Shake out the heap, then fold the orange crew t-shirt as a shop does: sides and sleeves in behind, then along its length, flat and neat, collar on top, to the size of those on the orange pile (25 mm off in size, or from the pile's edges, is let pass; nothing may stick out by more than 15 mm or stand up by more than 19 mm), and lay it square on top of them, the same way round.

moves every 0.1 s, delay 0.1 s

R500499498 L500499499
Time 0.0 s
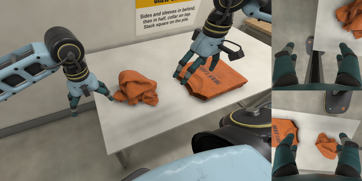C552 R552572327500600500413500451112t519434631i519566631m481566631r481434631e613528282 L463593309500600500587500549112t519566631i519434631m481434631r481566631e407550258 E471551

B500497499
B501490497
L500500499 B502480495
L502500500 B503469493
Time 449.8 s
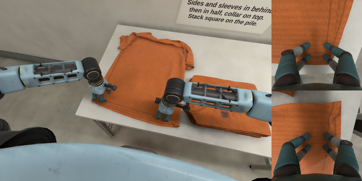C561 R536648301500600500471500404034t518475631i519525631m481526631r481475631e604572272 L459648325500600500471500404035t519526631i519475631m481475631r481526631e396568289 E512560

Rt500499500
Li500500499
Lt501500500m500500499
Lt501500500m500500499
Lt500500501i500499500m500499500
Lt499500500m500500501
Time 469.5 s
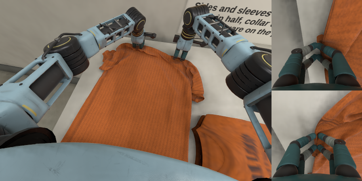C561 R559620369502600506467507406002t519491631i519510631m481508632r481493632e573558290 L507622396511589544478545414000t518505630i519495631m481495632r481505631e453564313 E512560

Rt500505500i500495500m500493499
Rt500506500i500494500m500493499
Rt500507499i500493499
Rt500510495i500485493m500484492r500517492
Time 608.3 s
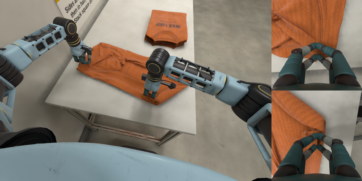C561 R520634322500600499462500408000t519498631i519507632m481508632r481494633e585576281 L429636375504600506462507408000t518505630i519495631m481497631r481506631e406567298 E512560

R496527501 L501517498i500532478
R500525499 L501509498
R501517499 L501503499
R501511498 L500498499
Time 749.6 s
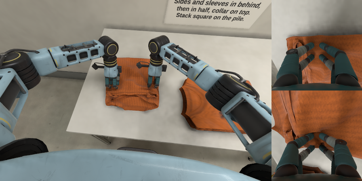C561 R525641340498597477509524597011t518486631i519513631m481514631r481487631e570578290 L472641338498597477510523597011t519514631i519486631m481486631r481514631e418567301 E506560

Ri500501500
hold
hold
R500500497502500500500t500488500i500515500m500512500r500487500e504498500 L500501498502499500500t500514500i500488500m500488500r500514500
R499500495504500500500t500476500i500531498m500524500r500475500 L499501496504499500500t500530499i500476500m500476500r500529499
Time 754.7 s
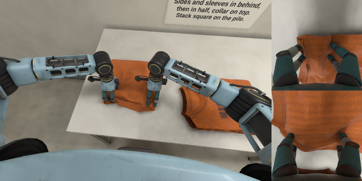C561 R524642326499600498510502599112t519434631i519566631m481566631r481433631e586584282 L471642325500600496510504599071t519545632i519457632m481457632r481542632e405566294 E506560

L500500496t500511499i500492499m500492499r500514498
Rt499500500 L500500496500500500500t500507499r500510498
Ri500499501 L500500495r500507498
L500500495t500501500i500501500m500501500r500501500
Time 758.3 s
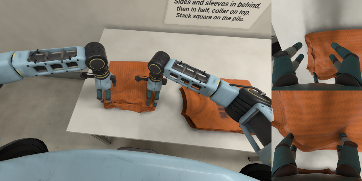C561 R524642326499600498510502599112t518434631i519566631m481566631r481433631e586584282 L470626318500600497510503599074t519545631i519455631m481455631r481545631e400560292 E506560

hold
hold
hold
R500500499501500500500 L500501501502500500500t500511500i500488500m500488500r500512500
R500500499503499499500 L500502504504500499500t500520500i500479500m500479500r500521500
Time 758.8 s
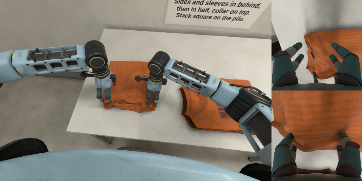C561 R524642326500600498510502599112t518434631i519566630m481566631r481433631e586584282 L470625319499600497510503599074t519545631i519455631m481455631r481545631e400560292 E506560

L500504508t500518500
Ri500500501 L500506511
L500508513t500504500
Ri500499501 L500509514t500501500
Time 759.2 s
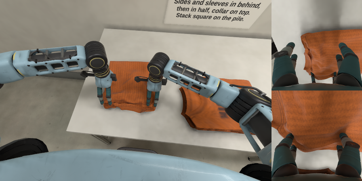C561 R524642326500600500509500600112t518434631i519566631m481566631r481433631e586584282 L470627322500600500510500600112t519565631i519435631m481435631r481565631e400560292 E506560

L500510512
Rt501500501 L500511510
L500512507
R501501499 L500512505
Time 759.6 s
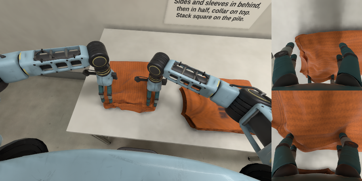C561 R524642326500600500509500600112t519433631i519566631m481566631r481433631e586584282 L470630326500600500510500600112t519566631i519434631m481434631r481566631e402562293 E506560

Rt500501500 L500512502
L500513500
L500513499e503501502
L501512499e503502502
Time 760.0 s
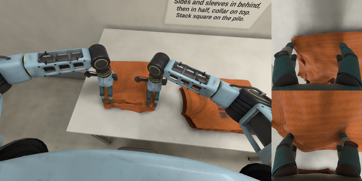C561 R524642326500600500509500600112t519434631i519566631m481566631r481433631e586584282 L470635327500600500510500600112t519566631i519434631m481434631r481566631e403563293 E506560

L501512499
L500511499
L500512499
Rt499501500 L500511499
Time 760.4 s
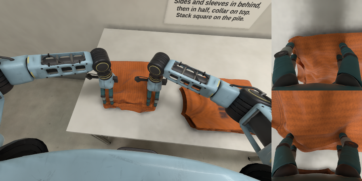C561 R524642326500600500509500600112t519434631i519566631m481566631r481433631e586584282 L470638327500600500510500600112t519566631i519434631m481434631r481566631e404564294 E506560

R500501499i500500499 L500510499
L501508499
L501505499
hold
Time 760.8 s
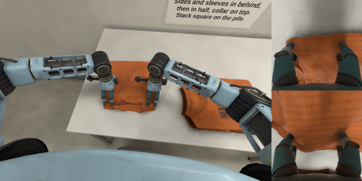C561 R524642326500600500509500600112t518434631i519566631m481566631r481433631e586584282 L470642327500600500510500600112t519566631i519434631m481434631r481566631e404565294 E506560

hold
Ri500500501
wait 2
R500500496 L500500496
R500500491t501500501 L499500492
R499500485e506499497 L498500486t500499501
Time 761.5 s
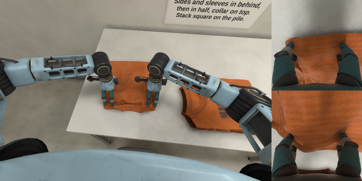C561 R524642326500600500509500600112t518434631i519567631m481566631r481433631e586584282 L470642327500600501510499600112t519566631i519434631m481434631r481566631e404566294 E506560

R499500480 L498500481
R499499477i500498501 L498500478r500498501
R499500475 L497501477i500500501
R499500475499499500500i500497501 L497501477r500497501
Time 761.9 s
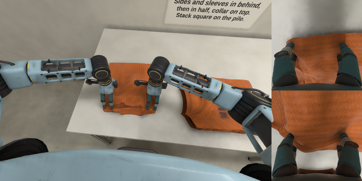C561 R523642321500600501509499600112t519434632i519568631m481566631r481433631e588585280 L469642322500600501510499600112t519567631i519434631m481434631r481567631e402566292 E506560

R499500476t500500499 L497501477
R498500476i500497501 L498500477499501501500
R498500476500499500500t499500499 L497500477t500498500r500497501
R498500476 L497500477
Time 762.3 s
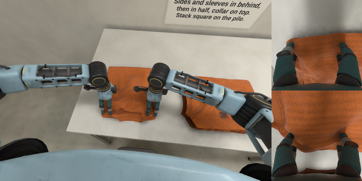C561 R523642313500600500508500600112t519434631i519567631m481566631r481433631e591586278 L469642315500600501510499599112t519567631i519434632m481434631r481567631e399566289 E506560

R499500475 L497500477i500501499
R499500475i500497501 L497501477
R499500476499499500500 L497501477
R498500476 L498501477499501500500
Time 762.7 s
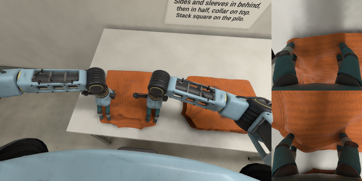C561 R522642305500600501507499600112t518434631i519566631m481566631r481433631e593587276 L468642308500600501511499599112t519565631i519434631m481434631r481566631e397566287 E506560

R498500476t501500500 L497500478
R498500475 L497500478
R499500475500499500500 L497500477
R499501476i500498500 L497501477t500500501i500499500
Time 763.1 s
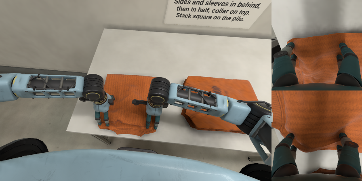C561 R521642298500600500506500600112t519434631i519566631m481566631r481433631e594589274 L467642301500600501512499599112t519566631i519435631m481434631r481566631e395566285 E506560

R499500476 L497501477
R498500476t499500500e502502497 L498501477r500498501
R498500476 L498500477t500499500
R498500476499499500500i500499501 L497500477499501500500r500497502
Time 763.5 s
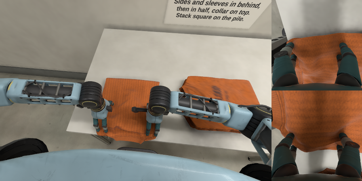C561 R521642290500600501506499600112t519434631i519565631m481566631r481433631e595590272 L466642294500600501512499599112t519567631i519433631m481434631r481566631e393567283 E506560

R499500476 L497500478
R499500479 L498501481
R499500484i500499501 L498501485
R500500490 L499501490
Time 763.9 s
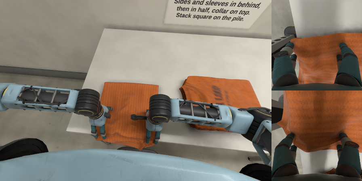C561 R520642282500600500505500600112t518434631i519566631m481566631r481433631e596591270 L465642287500600500513499599112t519566631i519433631m481434631r481566631e392567280 E506560

hold
hold
Lr500496501
Lt500498501
hold
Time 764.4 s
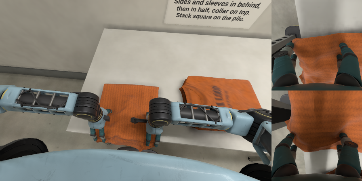C561 R520642280500600500505500600112t518434631i519567631m481566631r481433631e596591270 L465642285500600500513500599112t519566631i519433631m481434631r481566631e391567280 E506560

Ri500497500
R500500499
Lt500499500 E500503
Lr500497501 E500514
E500524
Ri500499501 E500525
hold
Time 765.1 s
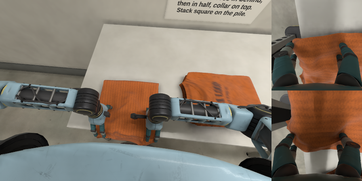C563 R520641281500600500505500600112t518434631i519565631m481566631r481433631e596591270 L465641286500600500513500599112t519566631i519433631m481434631r481566631e391566281 E506563

hold
hold
hold
hold
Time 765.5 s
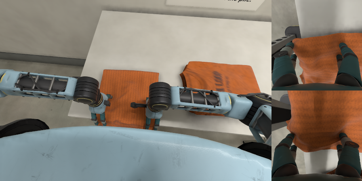C567 R520640282500600500505500600112t518434631i519566631m481566631r481433631e596590271 L465640287500600500513500599112t519566631i519433631m481434631r481566631e391565282 E506566

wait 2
Ri500499501
hold
R500500500 L500500500 B499500500
R501500501 L501500501r500497500 B498500500
R501500503 L501500503 B496501500
R502500504 L501501504e505497506 B495501500
R502500506 L501501506t499500500r500497501e504497506 B494501500
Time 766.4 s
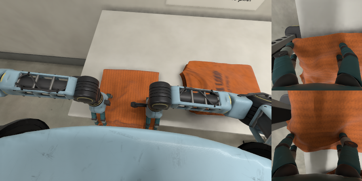C567 R520640282500600500505500600112t518434631i519566631m481566631r481433631e596590271 L465640287500600500513500599112t519566631i519433631m481434631r481566631e391565282 E506566

R502500507 L502501507 B493501500
R503501509 L503500509 B492501500
R503500509i500498500 L503500509t500500501r500498502 B491501500
R503500511 L503500511 B491501500
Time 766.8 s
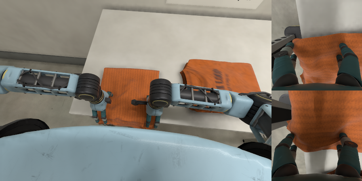C567 R521640285500600500505500600112t518434631i519566631m481566631r481433631e596589272 L466640290500600500513500599112t518566631i519433631m481434631r481566630e392565284 E506566

R503500512 L504500512t501499501 B490502500
R504500514 L504500513 B488502500
R504500514 L504501515 B487502500
R504500514 L504501515t500499500 B487502500
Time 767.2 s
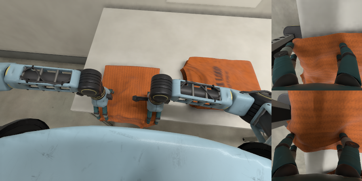C567 R522640289500600500505500600112t518434631i519566631m481566631r481433631e596588272 L467640294500600500513500599112t519567632i519433631m481434631r481566631e394564285 E506566

R504500516 L505501516 B486502500
R504500518 L504500518t500498500 B485502500
R505500518i500498501 L504500518r500496501 B485502500
R505500518 L505500518 B484502500
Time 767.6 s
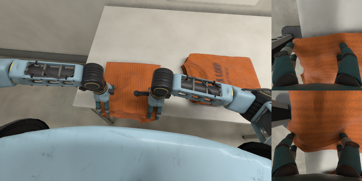C567 R523640295500600500505500600112t518434631i519566631m481566631r481433631e597587273 L468640299500600500513500599112t519567631i519433631m481434631r481567631e395564287 E506566

R505500519 L505501520 B483502500
R505499519 L505500520 B483502500
R506500520 L506500520 B483502499
R506500521 L506500520 B483503499
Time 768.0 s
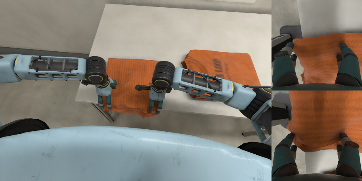C567 R525640301500600500505500600112t518434631i519566631m481566631r481433631e597586275 L470640306500600500513500599112t519566631i519433631m481434631r481566631e398564290 E506566

R506500521e499493507 L506501521 B483503500
R506500521 L506501521 B483503500
R506500521i500498501 L505501521r500498501 B482502500
R506500521 L506500521 B482502500
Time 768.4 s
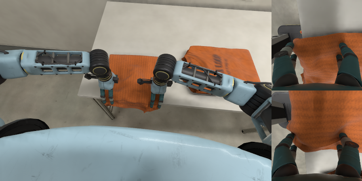C567 R527640308500600500505500600112t518434631i519566631m481566631r481433631e596584277 L471640313500600500513500599112t519566631i519433631m481434631r481565631e401565292 E506566

R506500520 L506500521 B482502500
R506500520 L506500521 B483503500
R505500521 L505500521t500500501 B483503500
R505499520i500498501 L505500520t500500501 B484502500
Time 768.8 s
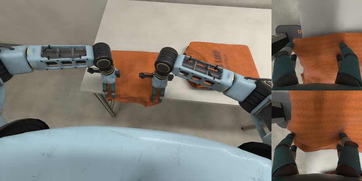C567 R528640316500600500505500600112t518434631i519566631m481566631r481433631e595583279 L473640320500600500513500599112t519566631i519433631m481434631r481566631e404565295 E506566

R505500520 L505500520t500499500 B484502500
R506500519 L506501519t500500499 B484502500
R505500518 L505501518 B485502500
R505500517i500499500 L504501517 B486502500
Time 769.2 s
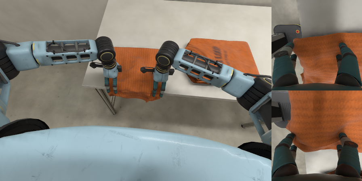C567 R530640323500600500505500600112t518434631i519565632m481566631r481433631e594582280 L475640327500600500513500599112t519565631i519433631m481434631r481565631e407565297 E506566

R505500517 L505500517r500499500 B486502500
R504500516 L504500516 B487502499
R504500514 L504500515 B488502499
R504500513i500501500 L504500514 B489502500
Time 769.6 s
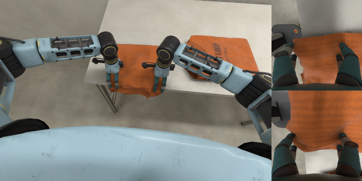C567 R532640328500600500505500600112t518434631i519565631m481566631r481433631e592581282 L476640333500600500513500599112t519566631i519433631m481434631r481565631e410565299 E506566

R504500513 L504500513 B489501500
R503500511 L503500511 B490501500
R503500510 L503500510t500500501 B491501500
R503500509 L503500509r500500501 B493501500
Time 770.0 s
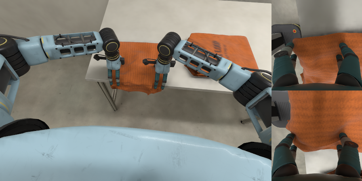C567 R533640333500600500505500600112t518434631i519566631m481566631r481433631e591580283 L477640338500600500513500599112t519566631i519433631m481434631r481565631e413566301 E506566

R502500508i500499500 L503501508 B494501500
R502500507 L502501507 B495501500
R502500505 L501501505 B496501500
R501500503 L501500503t500501500 B497500500
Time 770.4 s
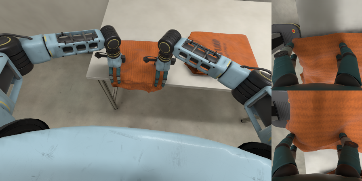C567 R533640336500600500505500600112t518434631i519565631m481566631r481433631e590580284 L478640341500600500513500599112t519566632i519433631m481434631r481566632e415566302 E506566

R501500502 L501501502r500500499
Lt500500499
Ri500501500
hold
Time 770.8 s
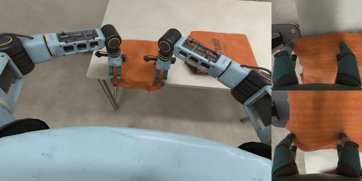C567 R534640337500600500505500600112t518434631i519565631m481566631r481433631e589579285 L478640342500600500513500599112t519566632i519433631m481434631r481566631e416566302 E506566

hold
L500499499500500500500
Lt499500500
R500500498 L500500498
R500500496 L500500495r500501500
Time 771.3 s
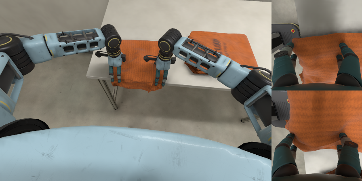C567 R534640337500600500505500600112t518434631i519566631m481566631r481433631e589579284 L478640342500600500513500599112t518566631i519433631m481434631r481566631e416566302 E506566

R500500493i500500499 L500500492
R499499490 L499500490
R499499489 L499500490t500500501r500499501
R499500490 L499500490
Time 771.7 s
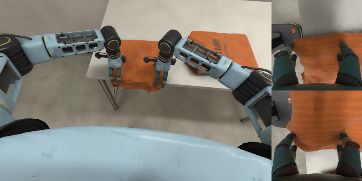C567 R533640335500600500505500600112t518434631i519567630m481566631r481433631e590580283 L478640339500600501513499599112t518567631i519433631m481434631r481568630e415566301 E506566

R499500493i500499501 L499500492t501499501
R500500496i500498501 Lr500497501
hold
Ri500498501 Lr500497501
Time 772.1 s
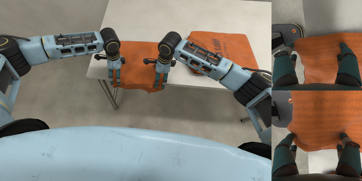C567 R533640333500600500505500600112t518434631i519567630m481566631r481433631e591580283 L478640337500600500513500599112t519567631i519433631m481434631r481567631e413566300 E506566

Lt500499500r500497501
Ri500498501
Ri500497502 Lt500499500r500496501
Lt500499500
hold
Lr500497501
hold
R500497499 L500497499500500500500
R500489499501500500500 L500489499501500500500
R500480498503500500500 L500480498502499500500
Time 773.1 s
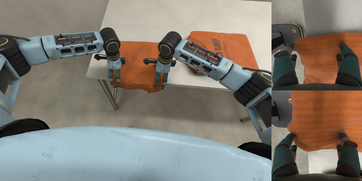C567 R533640333500600500505500600112t518434631i519566632m481566631r481433631e591580283 L478640337500600501513499599112t519566631i519433631m481434631r481565631e413566300 E506566

R500471498505501499500i500498500 L500472498504499500500r500499501
R500470496508501499500i500501499 L500470497507498500500r500502500
R499475493512501499500 L500475493512499499500
R498482488516501499500 L499481488516499499500
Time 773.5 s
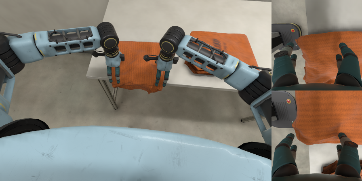C567 R533631332501600507506493600112t518434631i519565632m481566631r481433631e593578283 L478631337500600506511494599112t519566631i519433631m481434631r481565632e411563300 E506566

R497487481518501498500 L499487481518499498500
R496490474519501498500 L499489475519499498500t500501500
R495492469519501498500 L498492470519500498500
R495493466520501499500 L498494467519500498500
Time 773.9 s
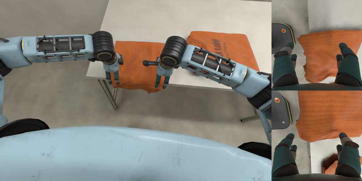C567 R532627327503596527506473596112t518434631i519566631m481566631r481433631e599578279 L478627332502596527510473596112t519566631i519433631m481434631r481566631e405561297 E506566

R494494465520501499500e509505488 L498495466519500498500
R494496466519501499500 L499496466519499498500
R494498469519501498500 L499498469519499498500
R495500472519501498500 L499499472520499498500
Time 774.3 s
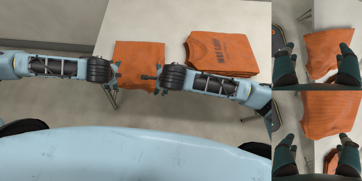C567 R531625317504587548507452587112t518434631i519566631m481566631r481433631e603580275 L477625321504588548509452587112t519567631i519433631m481434631r481566631e400563292 E506566

R496502474519501498500 L498502475520500498500
R496505475519500499500 L498505476520500498500
R496508476520500499500 L498508476519500498500e505519495
R496511477520500498500 L499510476519500498500
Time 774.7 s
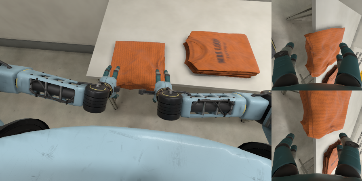C567 R529625309506575566507434574112t518434631i519566631m481566631r481434631e602584271 L476626314506575566507434574112t519567631i519434631m481434631r481566631e399569290 E506566

R496513478520500498500 L499513477520500498500
R496515479520500498500e487516494 L499515479520500498500
R496517482520500498500e487516492 L499517482520500498500e511530487
R497518485520500498500e488519487 L500518485520500498500e508531482
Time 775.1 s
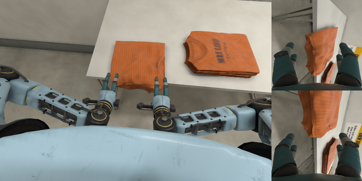C567 R528630302508558581505418557112t518434631i519566631m481566631r481434631e599590268 L476630307507558581506419558112t519567631i519434631m481434631r481566632e403576288 E506566

R498520488519500498500e489521481 L499520488520500498500e507531478
R498522491519500498500e490522477 L500521491520500498500e507529478
R498524494519500498500e490521476 L500524494520501498500e508527477
R499527497520499498500e488520476 L500527497520501498500e510527477
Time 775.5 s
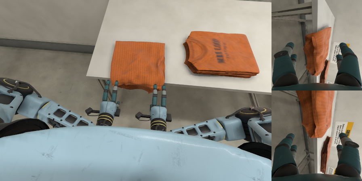C567 R527636299509538592504407538112t518434631i519566631m481566631r481434631e595596263 L476636304508538592503408538112t519567631i519434631m481434631r481566631e406587282 E506566

R500531498520499498500e485520476 L500531498520501498500e513527476
R499532498518499498500e483519477 L500531498518500498500e514526476
R500528498515499499500e483516480 L500528498515500498500e513522477
R500521498511499499500e487511485 L500521498510500499500e509516480
